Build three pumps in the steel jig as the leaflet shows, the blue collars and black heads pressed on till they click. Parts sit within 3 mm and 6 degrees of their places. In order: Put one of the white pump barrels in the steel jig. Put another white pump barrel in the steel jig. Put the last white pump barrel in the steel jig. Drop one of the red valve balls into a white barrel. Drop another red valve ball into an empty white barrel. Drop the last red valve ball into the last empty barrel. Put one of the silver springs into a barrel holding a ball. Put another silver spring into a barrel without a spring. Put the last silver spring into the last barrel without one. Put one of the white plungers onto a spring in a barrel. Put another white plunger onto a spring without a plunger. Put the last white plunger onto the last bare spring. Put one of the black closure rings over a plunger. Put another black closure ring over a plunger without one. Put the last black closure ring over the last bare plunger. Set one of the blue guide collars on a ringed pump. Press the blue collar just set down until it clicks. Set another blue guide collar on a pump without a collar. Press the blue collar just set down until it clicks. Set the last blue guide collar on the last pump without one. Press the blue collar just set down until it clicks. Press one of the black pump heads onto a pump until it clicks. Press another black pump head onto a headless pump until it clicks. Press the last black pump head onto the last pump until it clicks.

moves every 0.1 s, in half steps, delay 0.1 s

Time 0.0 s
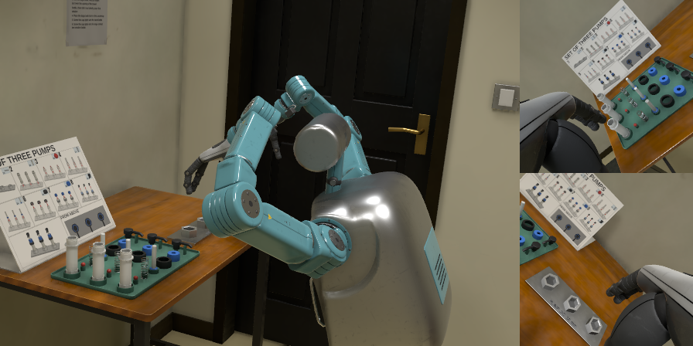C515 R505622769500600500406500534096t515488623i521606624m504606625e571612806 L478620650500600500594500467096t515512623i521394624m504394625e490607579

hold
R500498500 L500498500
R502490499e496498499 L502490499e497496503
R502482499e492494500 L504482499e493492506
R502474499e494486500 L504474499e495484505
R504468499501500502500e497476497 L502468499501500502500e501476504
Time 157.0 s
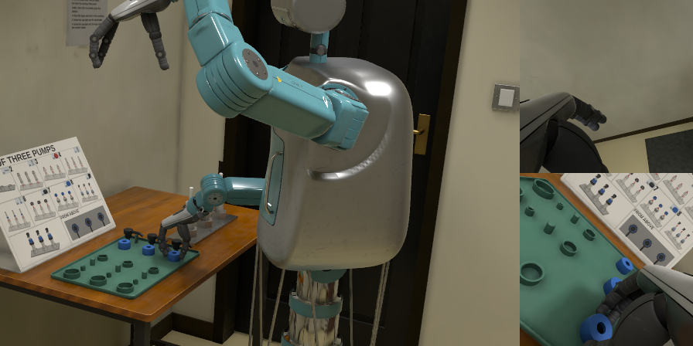C515 R450684711500600500408500540030t515522624i521567626m504567625e543631719 L440539575500600500599500511096t515512623i521394624m504394625e488537527

R500492500t501513497i500491498m500495499
R500474500
R500450500
R500426500
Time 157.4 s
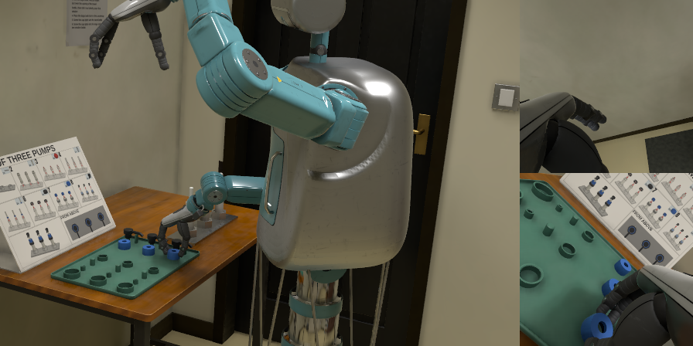C515 R450681711500600500408500540028t515524624i521567625m504567625e543630720 L440539575500600500599500511096t515512623i521394624m504394625e488537527

R500408502
R499398506
R497396516500500500500e468498526
R492400531e459496535
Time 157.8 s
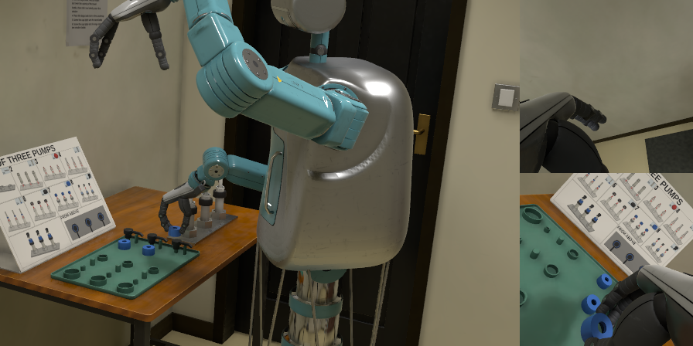C515 R450663711500600500408500540028t515524624i522567625m504567625e541630722 L441539575500600500599500511096t515512623i521394624m504394625e488537527

R488416553e457494541
R483440576
R486464593
R494484603
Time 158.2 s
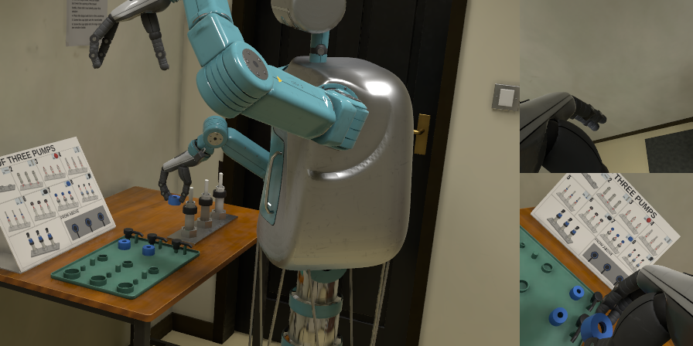C515 R448646720500600500408500540028t515524624i522567625m504567625e533629730 L440539575500600500599500511096t515512623i521394624m504394625e489537527

R508494605
R522498604
R535496601
R542496598
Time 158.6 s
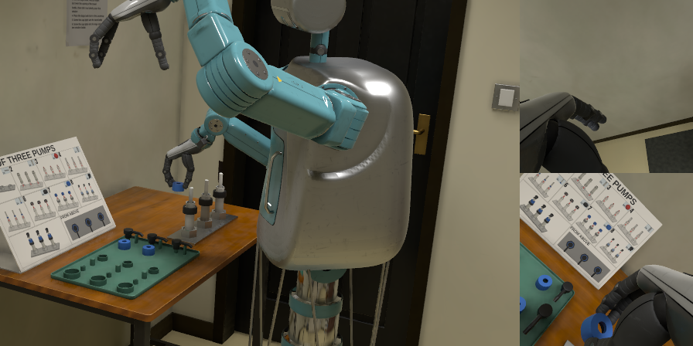C515 R449643744500600499408500540028t515524624i522567625m504567625e538623739 L440539575500600500599500511096t515512623i521394624m504394625e489537527

R544496596502500500500
R546496597
R546498599
R546498599
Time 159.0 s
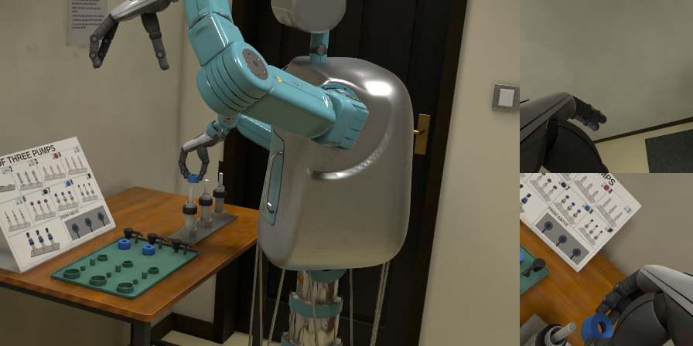C515 R458642765500600500408500540028t515524624i522567625m504567625e548617743 L440539575500600500599500511096t515512623i521394624m504394625e489537527

R546496597
R547496595
R543500592
R542502588
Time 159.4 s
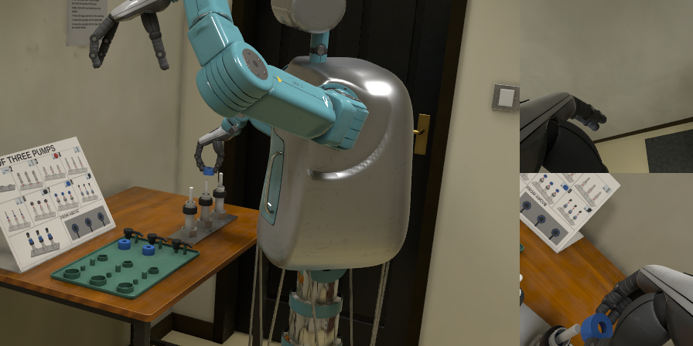C515 R467641784500600500408500540028t515524624i522567625m504567625e553612747 L440539575500600500599500511096t515512623i521394624m504394625e489537527

R535506572
R523510549
R513510527
hold
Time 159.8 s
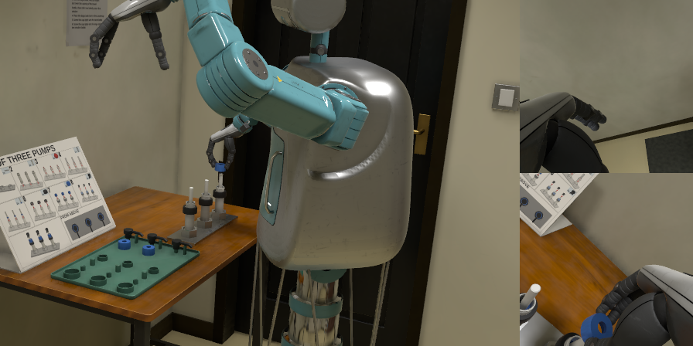C515 R476642802500600500408500540028t515524624i522567625m503567625e553608750 L441539575500600500599500511096t515512623i521394624m504394625e489537527

hold
R500500500
hold
hold
R498514500501500496500
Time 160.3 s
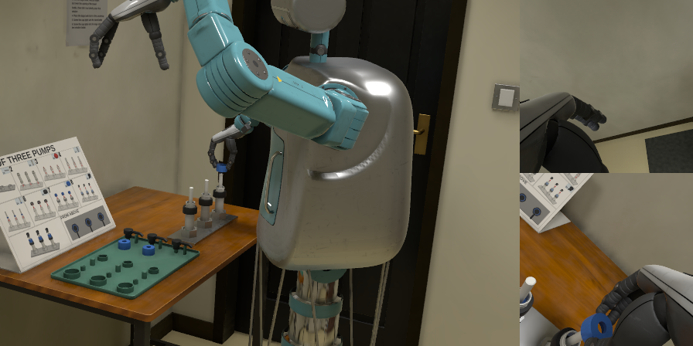C515 R476643803500600500408500540028t515524624i522567625m503567625e553608750 L440539575500600500599500511096t515512623i521394624m504394625e489537527

R496526499503500494500
R496530497503500494500
R498530498
R498532500
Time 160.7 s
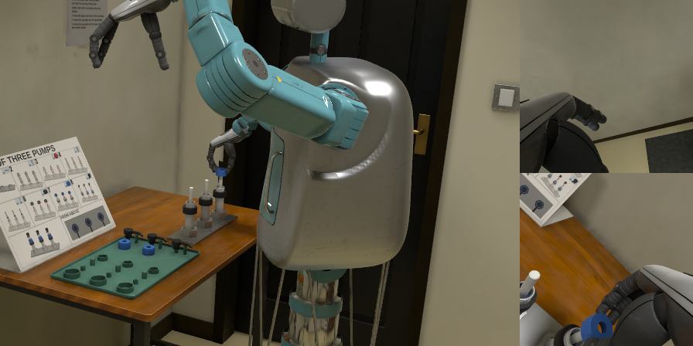C515 R476646803503600501408502540028t515524624i522567625m503567625e552609750 L440539575500600500599500511096t515512623i521394624m504394625e489537527

R500534500
R500534500
R500530500
R500526500
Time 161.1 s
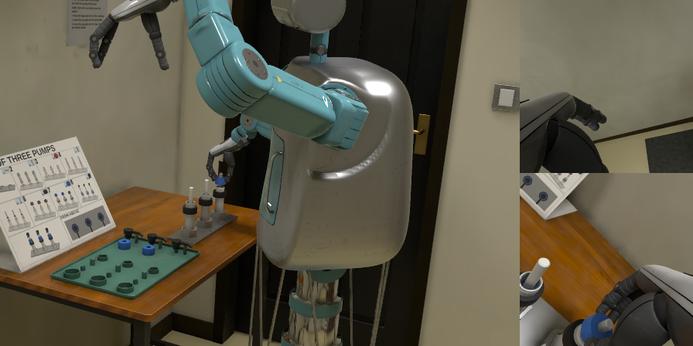C515 R476654803504600502408503540028t515524624i522567625m503567625e551611749 L440539575500600500599500511096t515512623i521394624m504394625e489537527

R500522500
R500514500
hold
hold
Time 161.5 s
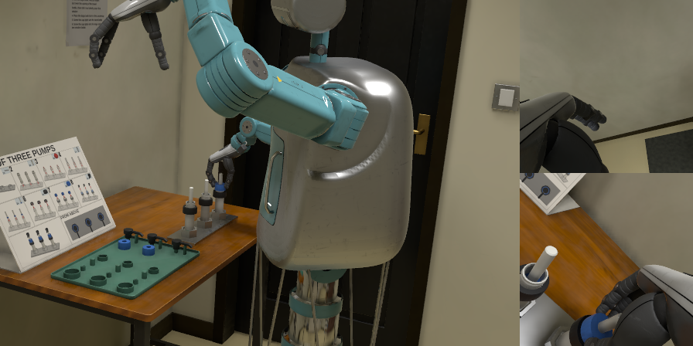C515 R476659803504600502408503540028t515524624i522567625m503567625e551612748 L440539575500600500599500511096t515512623i521394624m504394625e489537527

hold
Rt500506499i499496499m500498499
Rt501500500i500499500m500499500
Rt500499500i500501500m500501500
Rt500499500i500502500m500502500
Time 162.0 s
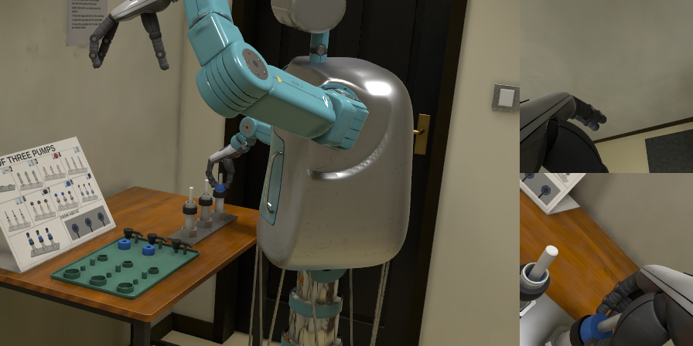C515 R476659803503600502408502540029t515523624i521567625m503567625e551612748 L440539575500600500599500511096t515512623i521394624m504394625e489537527

Rt500499500i500503500m500503500
Rt500498500i500503500m500503500
Rt500496500i500503500m500504500
Rt500498500i500504500m500504500
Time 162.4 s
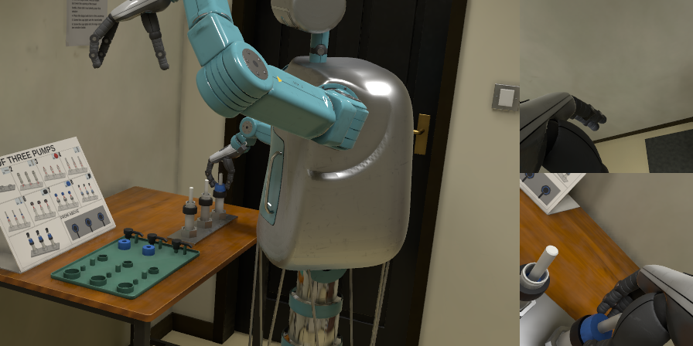C515 R476659803503600502408502540035t515521624i521571626m503570625e551612748 L440539575500600500599500511096t515512623i521394624m504394625e489537527

hold
Rm501502500
R502496500
R502488500499500504500
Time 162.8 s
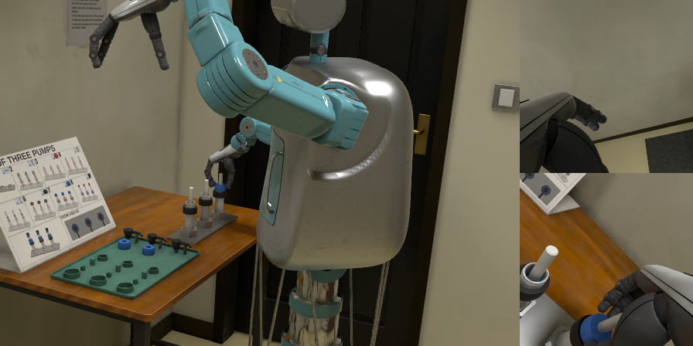C515 R476659803504600502408502540040t515519624i522574626m504574625e551612748 L440539575500600500599500511096t515512623i521394624m504394625e489537527

R502484500497500506500
R502484500497500504500
R502488500497500504500
hold
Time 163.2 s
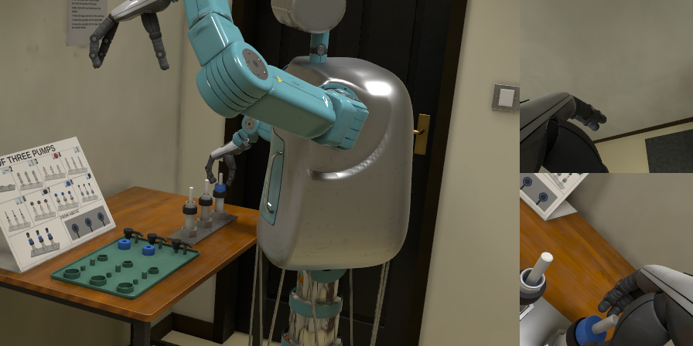C515 R476656803501600500408500540040t515519624i522574626m504574625e552612748 L441539575500600500599500511096t515512623i521394624m504394625e489537527

R500498500500500500500
hold
R500500500t500506500i500494500m500494500
Rt500511500i500488500m500489500
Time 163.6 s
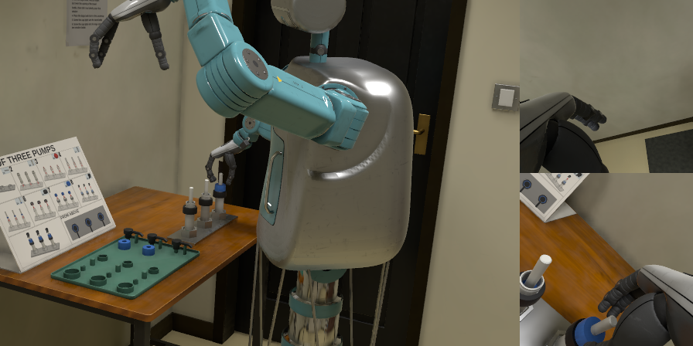C515 R476655803500600500408500540040t515519624i522574626m504574625e552612748 L440539575500600500599500511096t515512623i521394624m504394625e489537527

Rt500503500i500498500m500499500
Rt500507499i499495499m500498499
Rt500502500i500496500m500496500
Rt500503500i500495500m500495500
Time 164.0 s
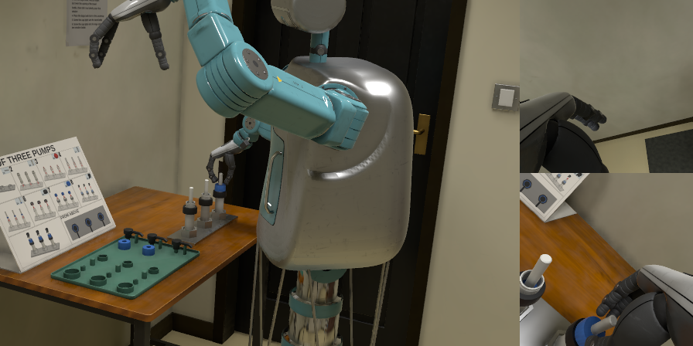C515 R476655803500600500408500540027t515526624i521567625m504569625e552612748 L440539575500600500599500511096t515512623i521394624m504394625e489537527

Rt500502500m500496500
Ri500497499m500499500
Rt500507498i500494498m500498499
Rt500499500i500499500m500501500
Rt500502500i500499500m500499500
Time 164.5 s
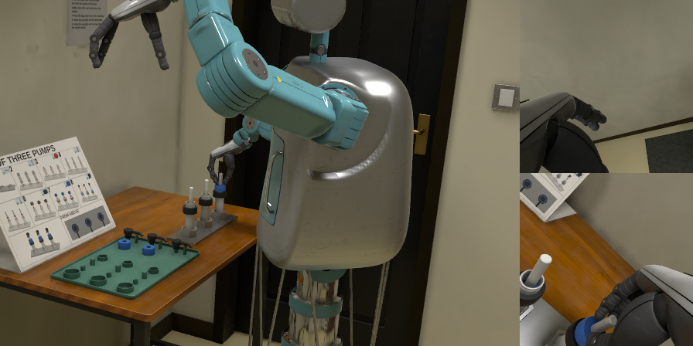C515 R476655803500600500408500540015t516531624i521560625m504563625e552612748 L440539575500600500599500511096t515512623i521394624m504394625e489537527

Rt500505499i499497499m500497499
R500504500t500499501i500502501m500499501
R500512500t499500500i500501500m499500500
R500518500t500497501i500504501m500501501
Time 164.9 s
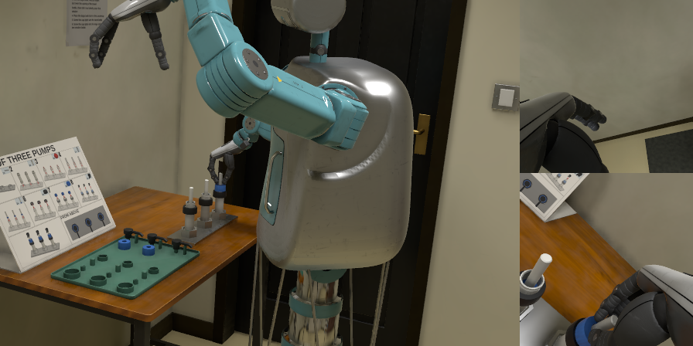C515 R476656803500600500408500540010t516534623i521559624m504561625e552612748 L440539575500600500599500511096t515512623i521394624m504394625e489537527

R502522500
R502524498i500504501
Rt500498501i500505501
Rm500502501
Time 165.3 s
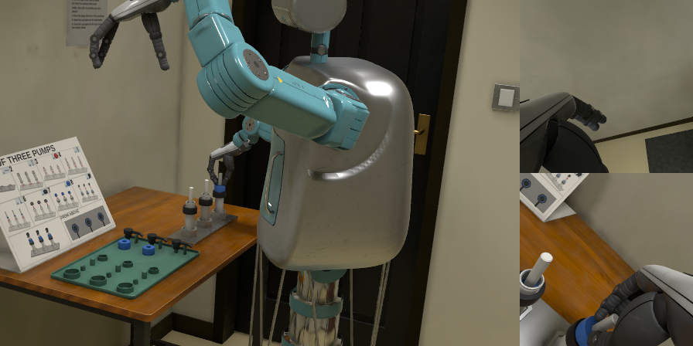C515 R476656803499600501408499540013t515532624i521559624m504561625e552612747 L441539574500600500599500511096t515512623i521394624m504394625e489537527

Ri500506502
hold
R504512501t500491501i501514502m500509502
R504496501t500488501i501516502m500512502
R502468498t499487500i501517501m500512501
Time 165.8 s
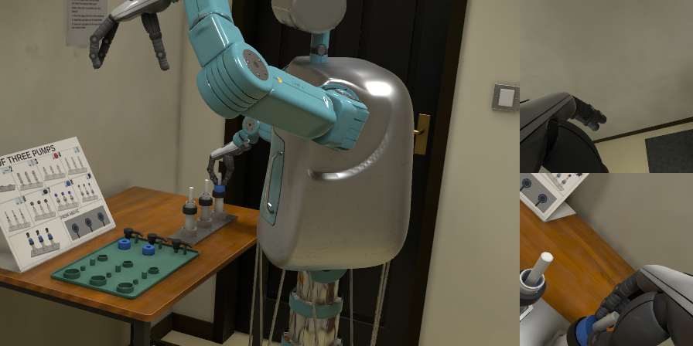C515 R476656803499600500408499540022t515529625i521565625m504566625e552612747 L441539574500600500599500511096t515512623i521394624m504394625e489537527

R500432498t500497499i500506500
R490418480t500502499i499497499m500499499
R473434450t500503500i499493500m500496500
R460462425t500496501i500500499m500501500
